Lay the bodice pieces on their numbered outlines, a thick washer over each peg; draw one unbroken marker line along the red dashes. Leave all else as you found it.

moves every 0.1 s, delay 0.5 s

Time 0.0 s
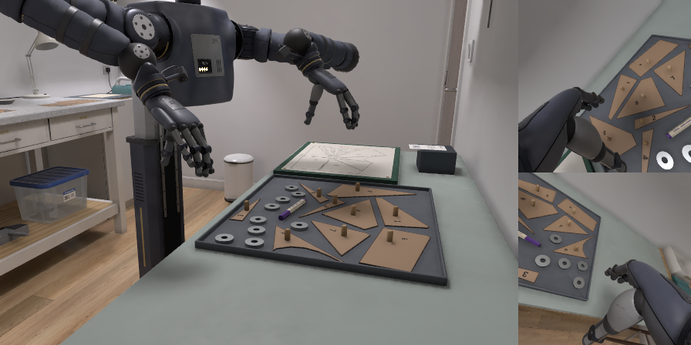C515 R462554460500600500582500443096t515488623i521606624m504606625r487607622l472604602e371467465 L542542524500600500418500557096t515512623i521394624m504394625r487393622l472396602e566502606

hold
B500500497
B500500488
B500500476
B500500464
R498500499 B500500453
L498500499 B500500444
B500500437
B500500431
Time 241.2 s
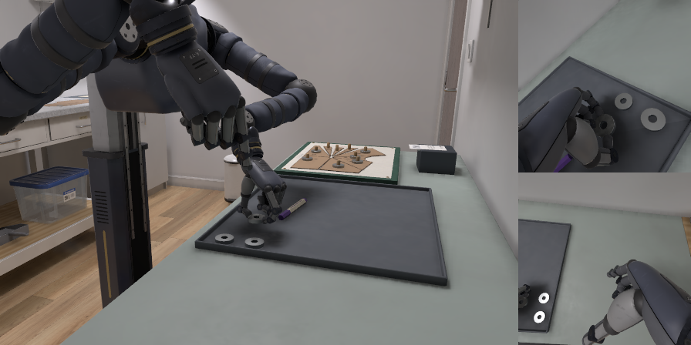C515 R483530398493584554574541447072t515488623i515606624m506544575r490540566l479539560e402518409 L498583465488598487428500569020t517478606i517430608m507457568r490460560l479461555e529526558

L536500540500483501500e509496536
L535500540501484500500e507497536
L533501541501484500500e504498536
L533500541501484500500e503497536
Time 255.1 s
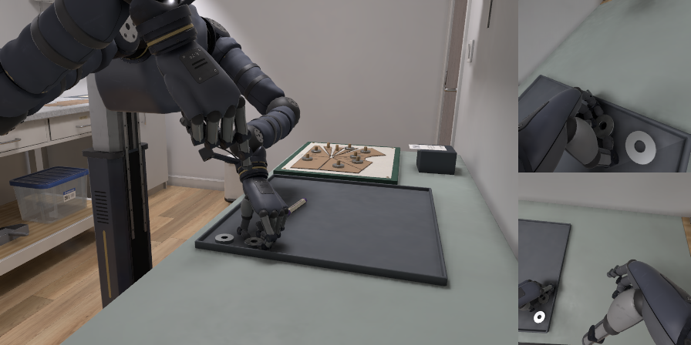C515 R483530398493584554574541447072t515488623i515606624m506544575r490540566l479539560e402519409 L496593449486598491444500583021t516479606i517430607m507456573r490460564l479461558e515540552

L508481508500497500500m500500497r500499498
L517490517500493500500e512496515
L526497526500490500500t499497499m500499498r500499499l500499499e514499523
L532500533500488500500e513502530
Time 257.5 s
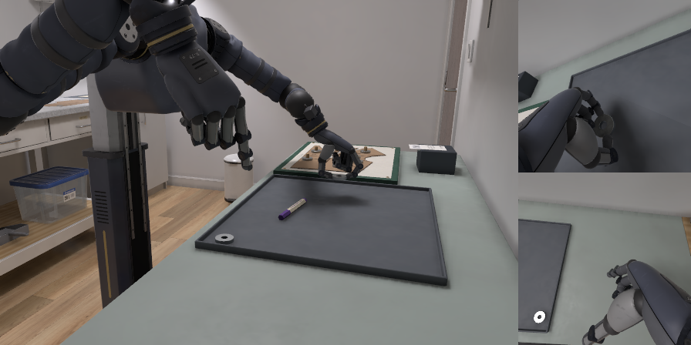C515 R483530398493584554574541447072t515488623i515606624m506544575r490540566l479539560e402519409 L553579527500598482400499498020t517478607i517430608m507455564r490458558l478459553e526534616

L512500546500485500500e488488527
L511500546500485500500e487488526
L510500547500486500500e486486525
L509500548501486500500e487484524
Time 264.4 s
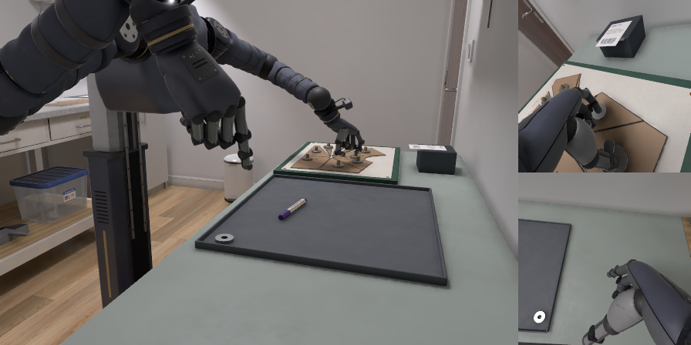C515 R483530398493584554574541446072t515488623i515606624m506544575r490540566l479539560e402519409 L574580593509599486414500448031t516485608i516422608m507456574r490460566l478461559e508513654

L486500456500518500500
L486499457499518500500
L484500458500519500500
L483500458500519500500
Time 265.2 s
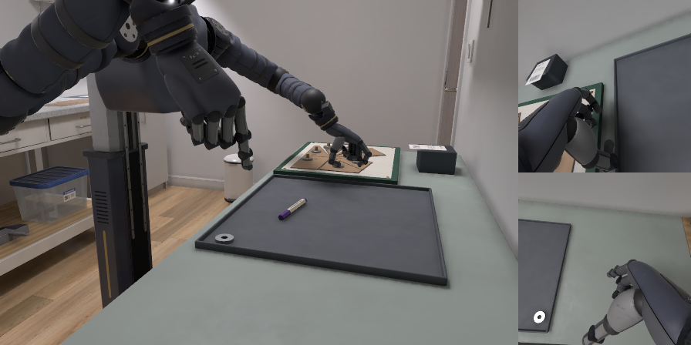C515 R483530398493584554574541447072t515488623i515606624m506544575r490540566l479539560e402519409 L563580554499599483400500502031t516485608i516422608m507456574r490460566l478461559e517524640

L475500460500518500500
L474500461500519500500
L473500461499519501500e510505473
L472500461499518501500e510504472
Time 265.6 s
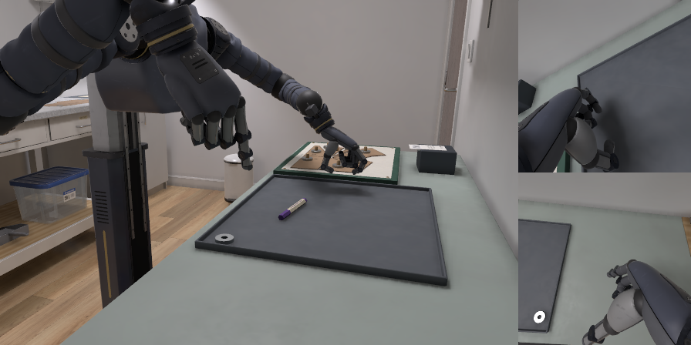C515 R483530398493584554574541447072t515488623i515606624m506544575r490540566l479539560e402519409 L554580535495599484405500530031t516485608i516422608m507456574r490460566l478461559e522528630

L470499462500518500500e509505470
L469499462500518500500e507505468
L467500463499518500500e506504467
L466500463499518500500
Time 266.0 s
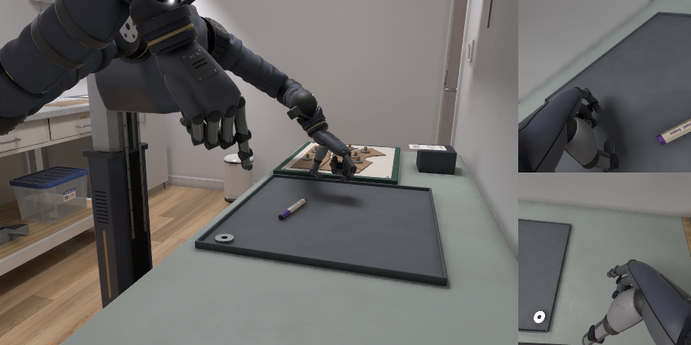C515 R483530398493584554574541446072t515488623i515606624m506544575r490540566l479539560e402519409 L542580518490599486417500556031t516485608i516422608m507456574r490460566l478461559e527532618

L464499464500518500500
L463499464500519500500
L461499465499519500500
L459500466499518500500e499499460
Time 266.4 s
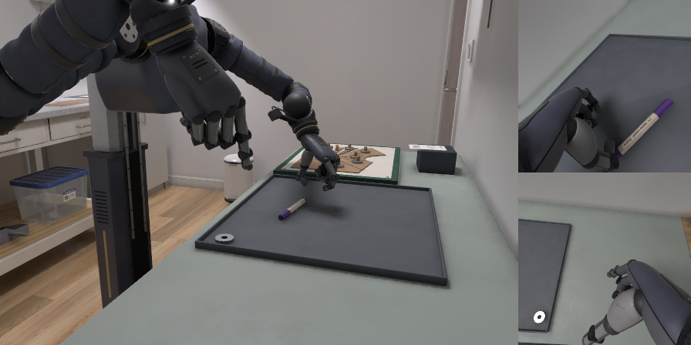C515 R483530398493584554574541446072t515488623i515606624m506544575r490540566l479539560e402518409 L529580501487598489435500576031t516485608i516422608m507456574r490460566l478461559e530534604

L458500466500518500500
L458499466500518500500
L458500468500517501500
L461499472499515500500
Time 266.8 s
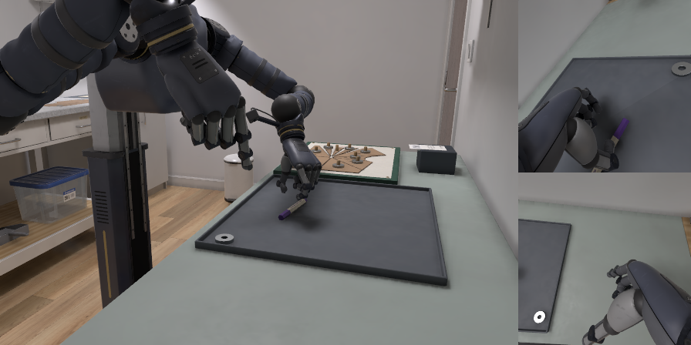C515 R483530398493584554574541446072t515488623i515606624m506544575r490540566l479539560e402519409 L513580485484599493459500591031t516485608i516422608m507456574r490460566l478461559e530535588

L476499484499509500500
L493499495
hold
L501500501500500500500
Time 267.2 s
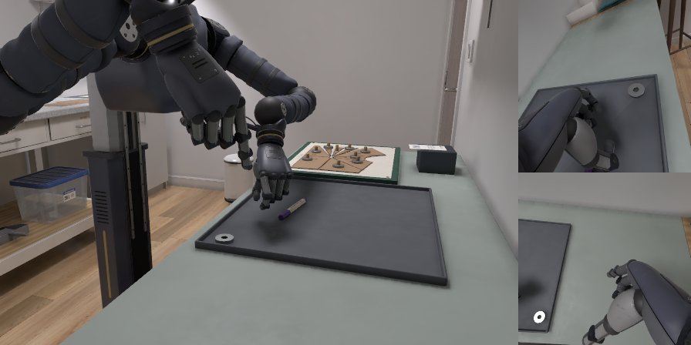C515 R483530398493584554574541446072t515488623i515606624m506544575r490540566l479539560e402518409 L491580469483598499489499599031t516485608i516422608m507456574r490460566l478461559e528534569

L499501500500501500500
L492507495500503500500
L486513490500505500500
L489514492500504500500
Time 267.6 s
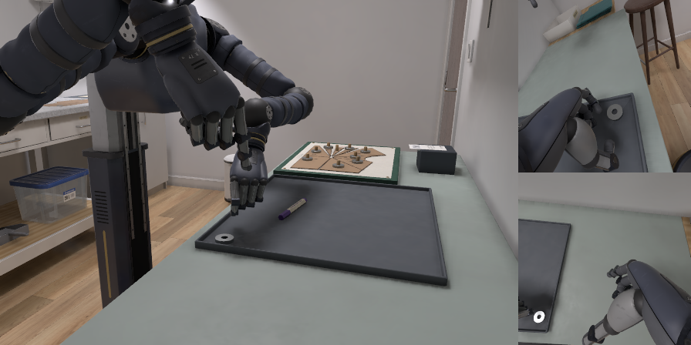C515 R483530398493584554574541447072t515488623i515606624m506544575r490540566l479539560e402518409 L485580465483598500497500600031t516485608i516422608m507456574r490460566l478461559e526534563

L496512498
L499507501
L500503501
hold
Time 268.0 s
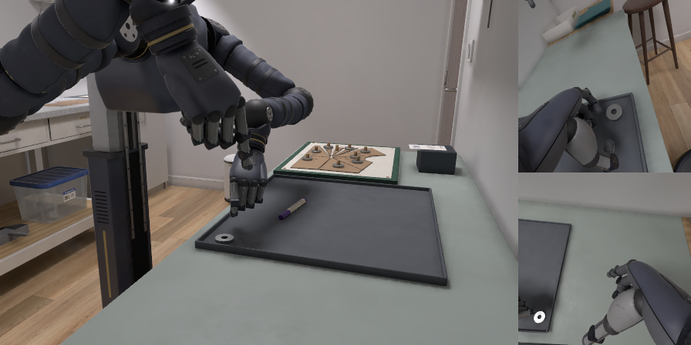C515 R483530398493584554574541447072t515488623i515606624m506544575r490540566l479539560e402518409 L483582463483598500500500600031t516485608i516422608m507456574r490460566l478461559e524535560

hold
L500503500
L500508500
L500512501
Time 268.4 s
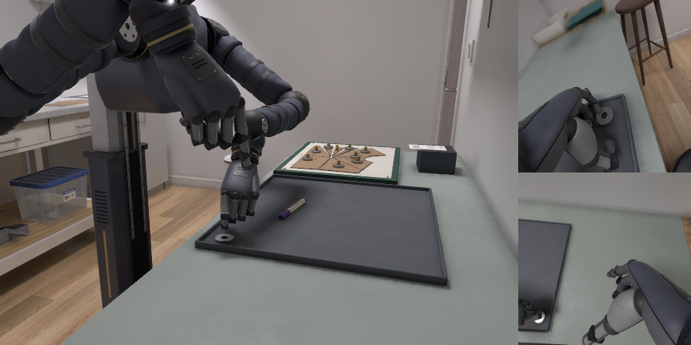C515 R483530398493584554574541447072t515488623i515606624m506544575r490540566l479539560e402518409 L481586462483598501503500600031t516485608i516422608m507456574r490460566l478461559e523537560

L500512501e499502501
L501509502
L502503502
L506502506
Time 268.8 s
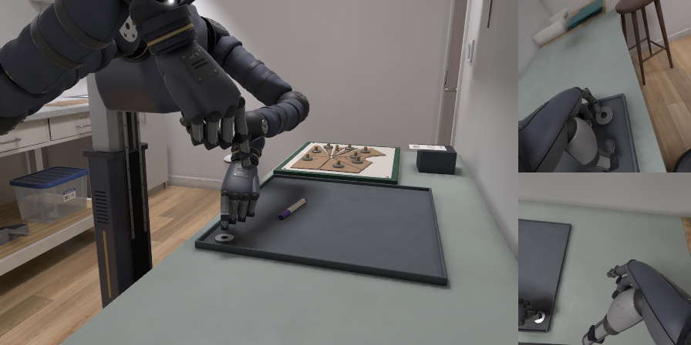C515 R483530398493584554574541447072t515488623i515606624m506544575r490540566l479539560e402518409 L481588462483598501503500600031t516485608i516422608m507456574r490460566l478461559e522538560

L510501509
L512501510
L511501509i500500501
L508500507
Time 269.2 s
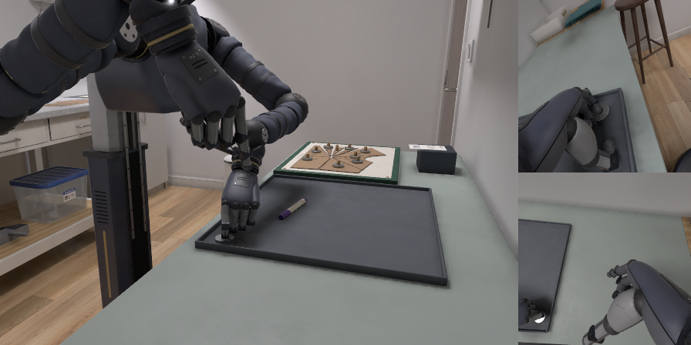C515 R483530398493584554574541447072t515488623i515606624m506544575r490540566l479539560e402519409 L481592462483598500503500600031t516485608i516422608m507456574r490460566l478461559e522538561

L504498504
L502491501i499500500
L501485498
L500487491
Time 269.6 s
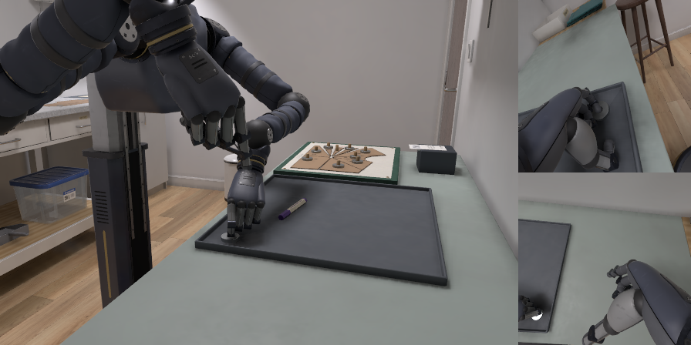C515 R483530398493584554574541447072t515488623i515606624m506544575r490540566l479539560e402519409 L485592466483598500503500600031t516485608i516421608m507456574r490460566l478461559e524538565

L499493484
L499498482
L500499486
L500499493
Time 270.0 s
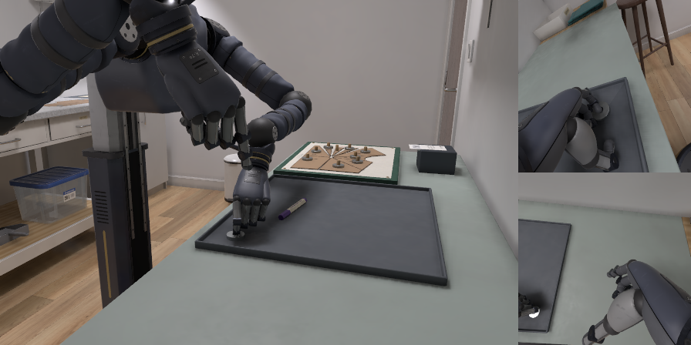C515 R483530398493584554574541447072t515488623i515606624m506544575r490540566l479539560e402519409 L487589467483598500503500600031t516485608i516421609m507456574r490460566l478461559e526536565

L500500498
hold
hold
hold
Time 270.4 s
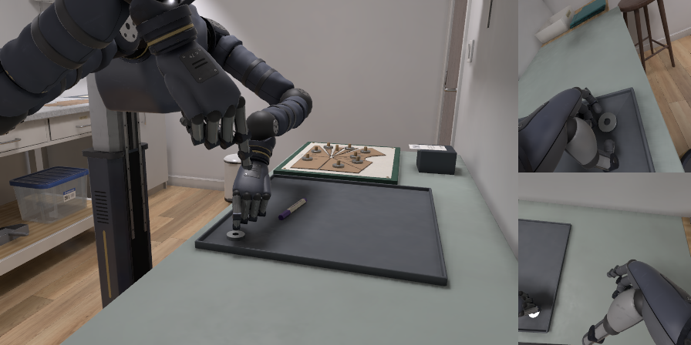C515 R483530398493584554574541447072t515488623i515606624m506544575r490540566l479539560e402519409 L486587461482598501503500600031t516485608i516421609m507456574r490460566l478461559e524535559

hold
hold
hold
hold
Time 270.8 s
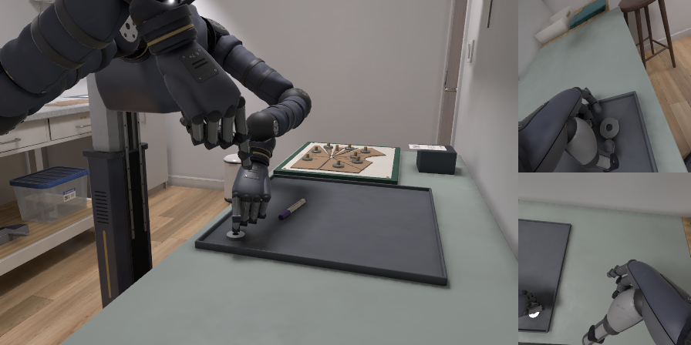C515 R483530398493584554574541447072t515488623i515606624m506544575r490540566l479539560e402518409 L486587459483598501503500600031t516485608i516421609m507456574r490460566l478461559e524535559

L500507500
L500513499
L499514499
L499513499
L500508500
L500503500
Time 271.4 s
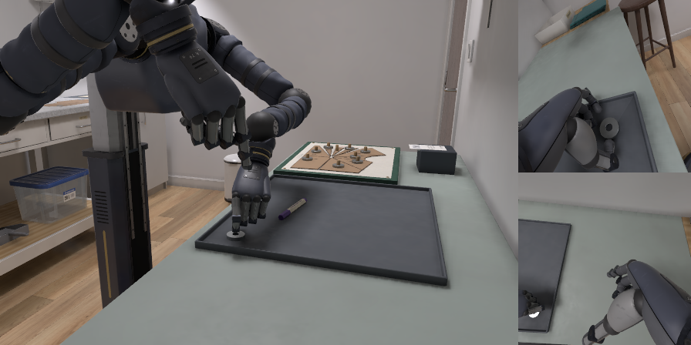C515 R483530398493584554574541447072t515488623i515606624m506544575r490540566l479539560e402518409 L487588459483598501503500600031t516485608i516421609m507456574r490460566l478461559e523535559

Lt501496499i501505499
hold
hold
Lt500495500i500505500
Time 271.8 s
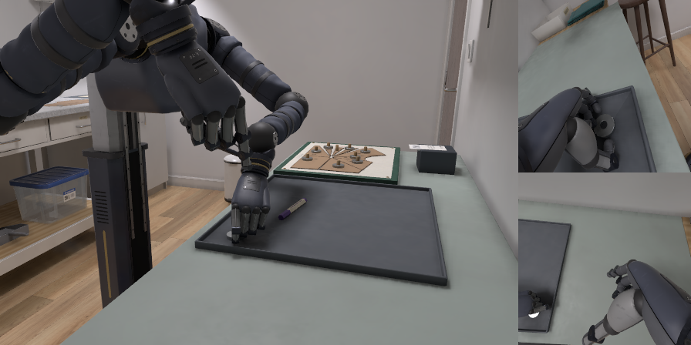C515 R483530398493584554574541447072t515488623i515606624m506544575r490540566l479539560e402518409 L486593459483598501503500600031t516485607i516421609m507456574r490460566l478461559e522537558

Li500505500
Li501505500
Lt500502500i500501500
Lt500499500i501502499m500500499r500500498l501500499
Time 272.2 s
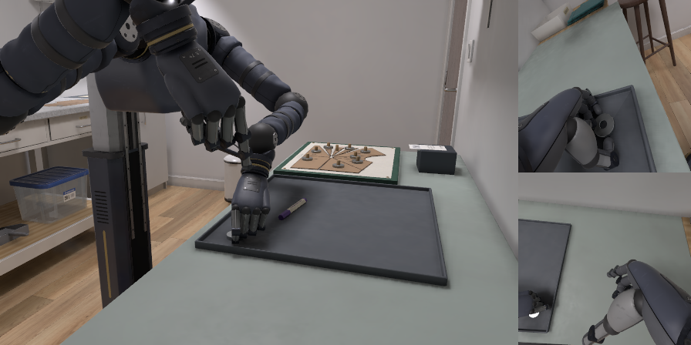C515 R483530398493584554574541447072t515488623i515606624m506544575r490540566l479539560e402519409 L486593459483598501503500600026t517482606i516426608m507456574r490460566l478461559e522537558

Lt500498499i501503498m500500497r500500497l501500497
Lt500496499i500504499r500500497
L500497500i500504499m500500497r500500497l501500497
L500491500m500500497r500500497
L500482500m500500497r500500497l500499498e507490499
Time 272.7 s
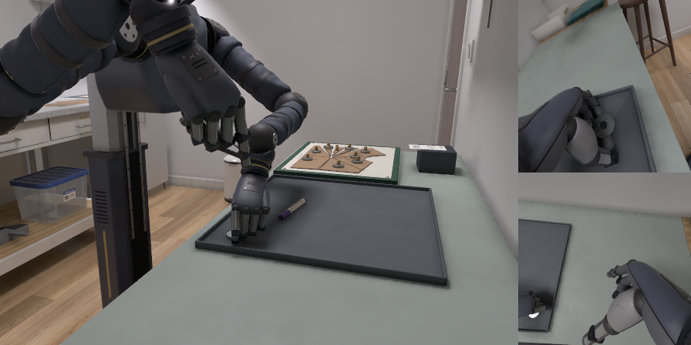C515 R483530398493584554574541447072t515488623i515606624m506544575r490540566l479539560e402519409 L486593459483598501503500600022t517480606i517429608m507456574r490460566l479461559e522537558

L501472500m500500497r500499497l500499498
L503471503m500500497
L508478506500497500500r500499499l500499499
L517487513500493500500r500499499
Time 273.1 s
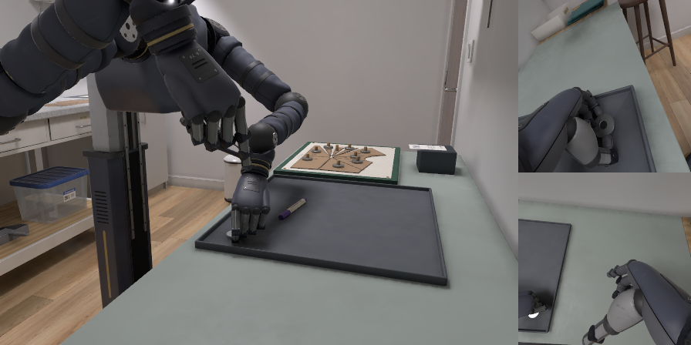C515 R483530398493584554574541447072t515488623i515606624m506544575r490540566l479539560e402519409 L486592459483598501503500600020t517478606i517430607m507456570r490460562l479461555e522537558

L528495521500489500500i501505499m500499499l500499499
L536499528500486500500r500499499
L539500533500484501500
L539500535500483501500m500500499e509500542
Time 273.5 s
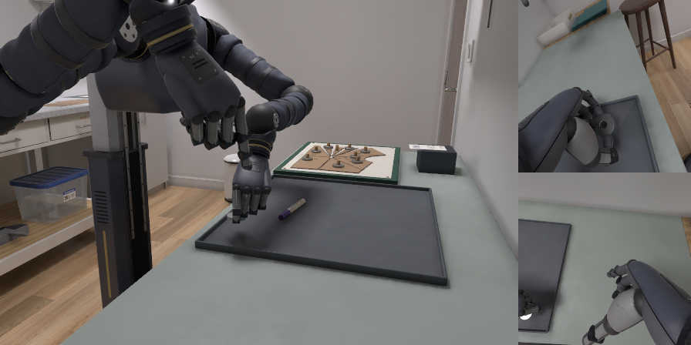C515 R483530398493584554574541447072t515488623i515606624m506544575r490540566l479539560e402519409 L488581460483599500501500600020t517478606i517429607m507456566r490459559l479460553e526532559

L538500535500482500500e506499541
L537500535501482500500e503499539
L536501536501483500500e501499539
L535501537500483500500
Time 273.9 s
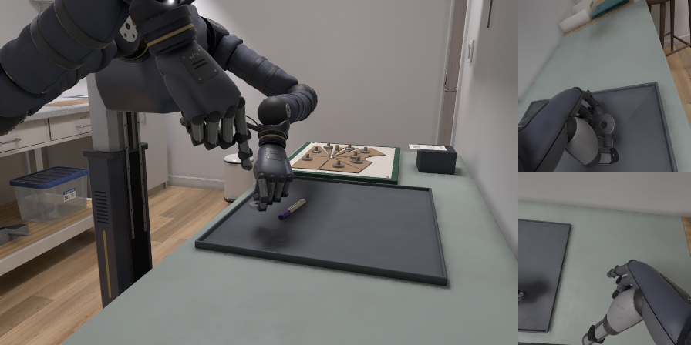C515 R483530398493584554574541447072t515488623i515606624m506544575r490540566l479539560e402519409 L503579471483598496481500598020t517478606i517429608m507455565r490458558l478459552e530533574

L534500538500483500500
L532500538501483500500
L531500538501482499500
L529500538500482500500e493495533
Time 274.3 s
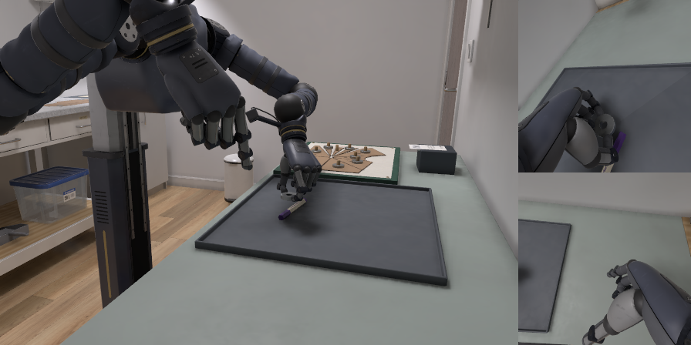C515 R483530398493584554574541447072t515488623i515606624m506544575r490540566l479539560e402519409 L519580486484598492455500589020t517478606i517429608m507455564r490458558l478459552e532532592

L528500539500483500500e493493532
L527500540500483500500e492493531
L526500540501483500500e491493529
L524499540501483500500e490492528
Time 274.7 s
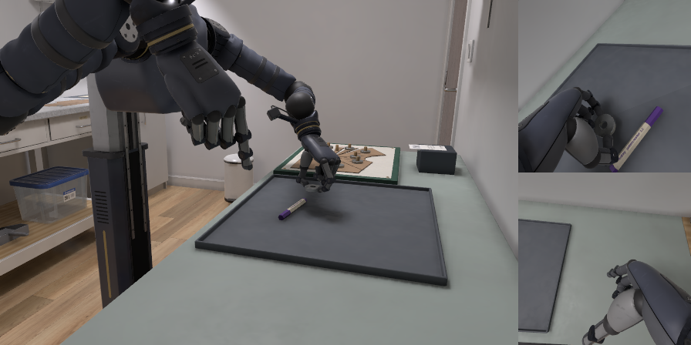C515 R483530398493584554574541447072t515488623i515606624m506544575r490540566l479539560e402519409 L534580503487598488433500574020t517478606i517429608m507455564r490458558l478459552e530532608

L522500541500482500500e489492527
L522500542500482500500
L520501542501483500500
L520500543501483500500
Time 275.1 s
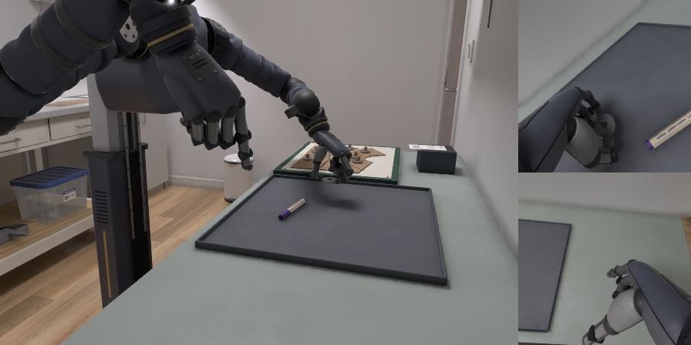C515 R483530398493584554574541447072t515488623i515606624m506544575r490540566l479539560e402519409 L547579520490598485416500554020t517478606i517429608m507455564r490458558l478459552e526529622

L518500543500482500500
L517500544500482500500
L515500544500483500500e488485521
L514500545500483500500e488484520
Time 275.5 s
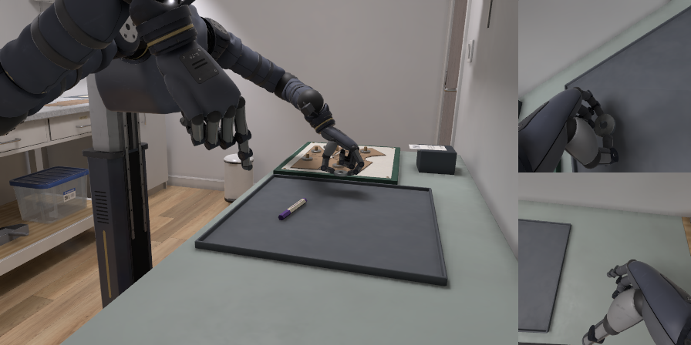C515 R483530398493584554574541447072t515488623i515606624m506544575r490540566l479539560e402519409 L556580538494598483405500530020t517478606i517429608m507455564r490458558l478459552e521525634

L513500545501482500500e488485518
L511500546501482500500
L510499546500483499500t499499500i500504499m500500501
L509500547500483500500i500503499m500500502r500500501l500501501
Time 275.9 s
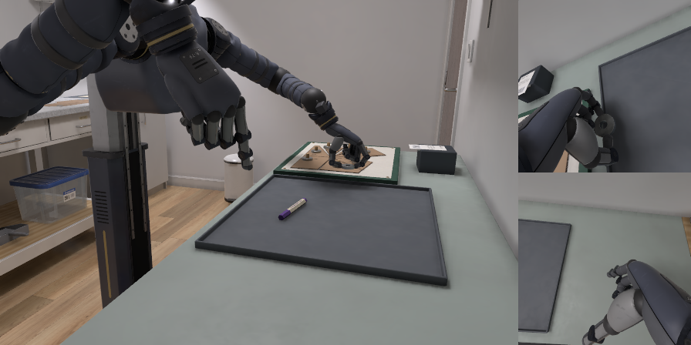C515 R483530398493584554574541447072t515488623i515606624m506544575r490540566l479539560e402519409 L564580557499598482400499503020t517478606i517429608m507455564r490458558l478459552e516520644

L508500547501482500500
L506500547501482500500t500499499m500501502r500501502l501501502
L505500548500483500500
L504500549500483500500i500504499
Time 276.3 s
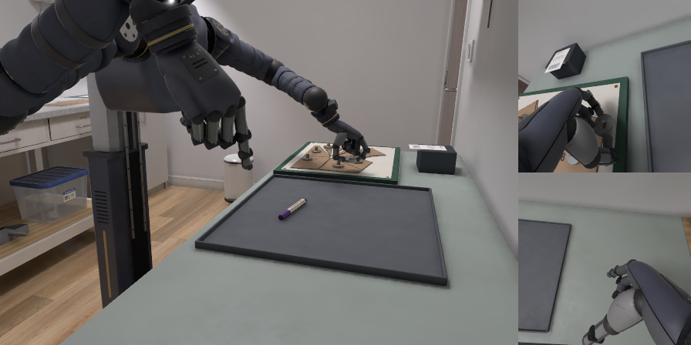C515 R483530398493584554574541447072t515488623i515606624m506544575r490540566l479539560e402518409 L570580578504598483403500477020t517478606i517429608m507455565r490458558l478459552e510513652

L502500550501482500500t500498499i501504498r500500499l500499500
L501499550501482500500i501505498m500499499r500499499l500499499
L500499550500483500500t500499500i501504499
L499499551500483500500i500503499
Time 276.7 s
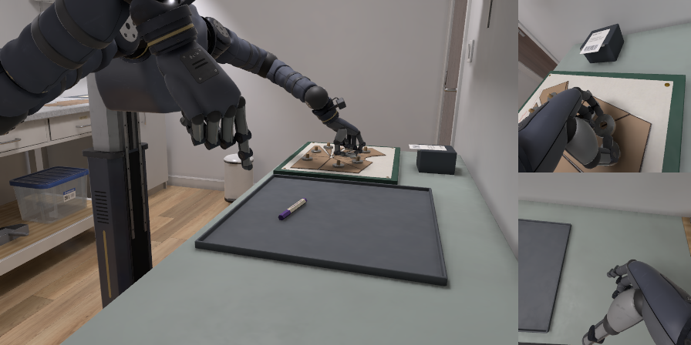C515 R483530398493584554574541447072t515488623i515606624m506544575r490540566l479539560e402519409 L574580601509598485414500449020t517478607i517429608m507456567r490459560l479460554e504507658

L498500551500482500500t500499499m500500501r500500501l500501501
L496500552500482500500
L495500552501483500500
L494500551501483501500
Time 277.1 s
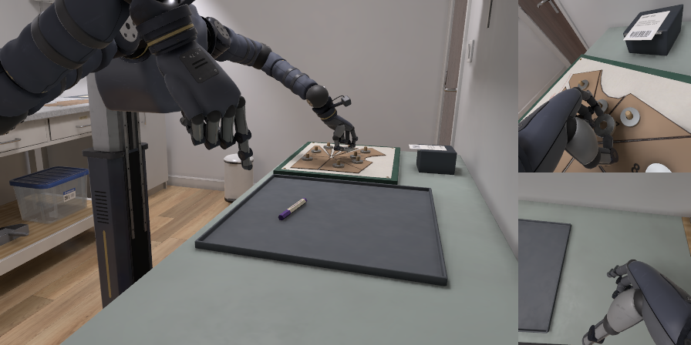C515 R483530398493584554574541447072t515488623i515606624m506544575r490540566l479539560e402518409 L574580621512598487428500430020t517478607i517430608m507456566r490458559l479459554e499499662

L494500547500484500500
L494502538500488500500
L495505525500492500500
L497505514501495500500
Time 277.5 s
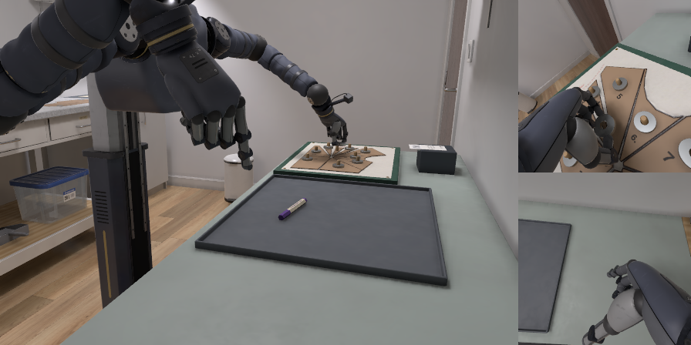C515 R483530398493584554574541447072t515488623i515606624m506544575r490540566l479539560e402518409 L573580644515598491450500414021t517478607i517430608m507456567r490458560l478460555e495492665

hold
hold
hold
hold
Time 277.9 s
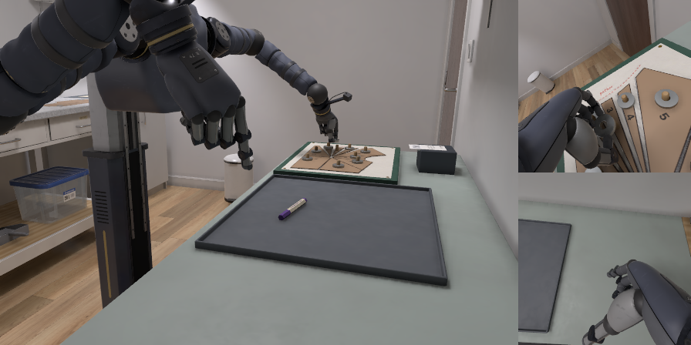C515 R483530398493584554574541447072t515488623i515606624m506544575r490540566l479539560e402518409 L571581660517598493467499406021t517478607i517430608m507456567r490458560l478460555e493489666

hold
hold
hold
R505503504499500500500t500508502i500492502e497494498 L504499496
R511506509498499499500t500512501i500489501e495488497 L508499493
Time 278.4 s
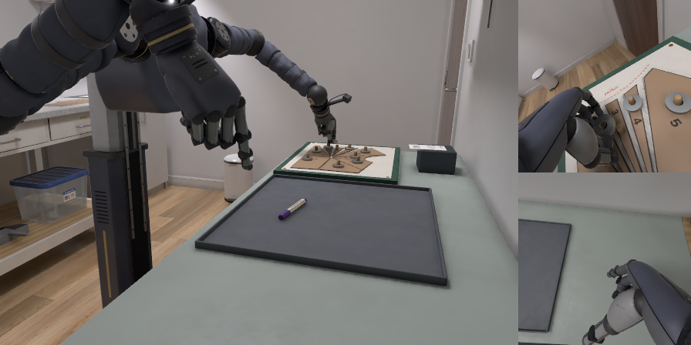C515 R483530398493584554574541447072t515488623i515606624m506544575r490540566l479539560e402518409 L571582662517598495468500405021t517478607i517430608m507456567r490458560l478460555e493489665

R519511518496498499500t500512501i500488501 L509500492
R526516526494498499500t500509498i500488493 L508501492
R530519531493498498500t500509493i500487487 L505504495
R529520533493498497500t500512486i501488484 L502507498
R527520535493498497500t501511485i501490489 L500512500
R524520536493497498500t501511489i501490495 L499514500t499498499
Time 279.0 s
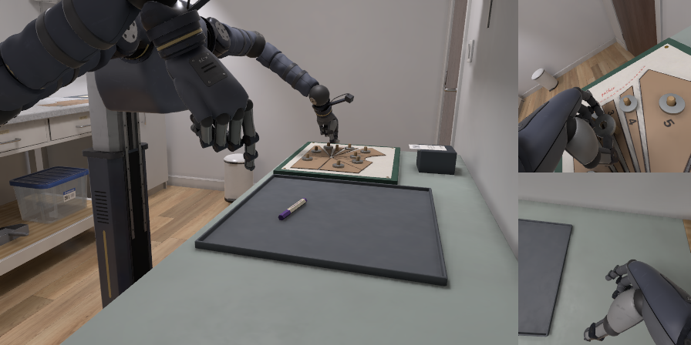C515 R488533402492586551575538446055t515499625i515594625m506544575r490540566l479539560e402515408 L573581659517598495468500405021t517478607i517430608m507456567r490458560l478460555e495492665

R522521537493497498500t501510495i500495499 L500513500i500504499r499500499l500499499
R520521538493498498500t500507497i501495498m500500499r500501499l500500499 L500509501i501503499m500500499r500500499
R517520540492498498500t500502499i500497500m500500499r500501500l501500500 L500505500t500499500i500501500m500500499l501500500
R514520541492497498500t500501500m500499500 Lt500501500i500499500m500500501r500500501l500501501
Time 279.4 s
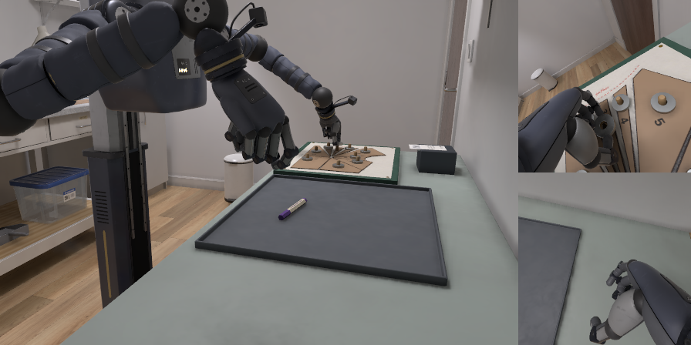C515 R500541416493591541578530445032t516514612i516577609m506544575r490540566l479539560e409521408 L575585658517598495468500405021t517478607i517430608m507456567r490458560l478460555e496495664

R512521543493497498500i500499501m500500501 Lt500503500i499498500m500500501r500500501
R510521544493497498500t500501499i500497499m500500501 Lt500503500i500498500
R507520545493497497500t501508498i502491497m500500498r500500498l500500498
R505520546493498498500t500502500i500501500m500500499r500499500l499500500 Li500499500m500500502r500500502l501500501
